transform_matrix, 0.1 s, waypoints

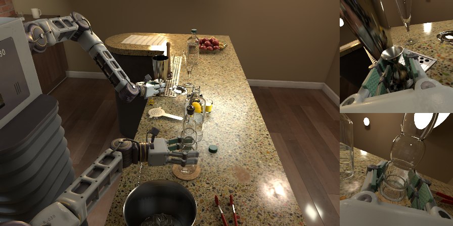R 641 84 91, 96 26 -9, 26 -97 1, 60. L 455 663 41, 50 83 -23, 86 -51 -1, 38. Camera 624 -573 644, -7 85 -53, 100 9 1
right matrix: 0.081 0.262 0.962 0.641 0.027 -0.965 0.261 0.084 0.996 0.005 -0.086 0.091; gripper: 0.060
left matrix: 0.128 0.857 0.499 0.455 0.194 -0.515 0.835 0.663 0.973 -0.010 -0.232 0.041; gripper: 0.038

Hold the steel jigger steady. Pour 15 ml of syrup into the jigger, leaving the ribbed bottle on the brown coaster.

right matrix: 0.083 0.263 0.961 0.641 0.028 -0.965 0.262 0.084 0.996 0.005 -0.088 0.092; gripper: 0.050
left matrix: 0.128 0.857 0.499 0.454 0.194 -0.515 0.835 0.663 0.973 -0.010 -0.232 0.041; gripper: 0.031
